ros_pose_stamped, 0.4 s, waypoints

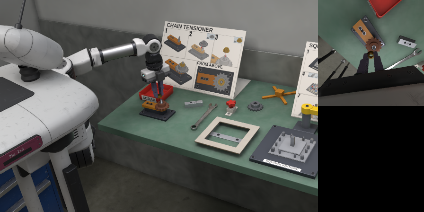R 757 136 116, 0 1 -100, 97 -24 0, 16. Base. Camera -322 -1034 1000, 58 63 -51, 68 -72 -12
pose: {position: {x: 0.7566, y: 0.1361, z: 0.1157}, orientation: {x: -0.789, y: -0.615, z: -0.004, w: 0.002}}
gripper: {position: 0.0160}
base: {forward: 0.0000, left: 0.0000, turn_left: 0.000}

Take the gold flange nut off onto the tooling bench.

pose: {position: {x: 0.7018, y: 0.1167, z: 0.0882}, orientation: {x: -0.950, y: -0.311, z: -0.003, w: 0.000}}
gripper: {position: 0.0000}
base: {forward: -0.0001, left: 0.0000, turn_left: 0.000}
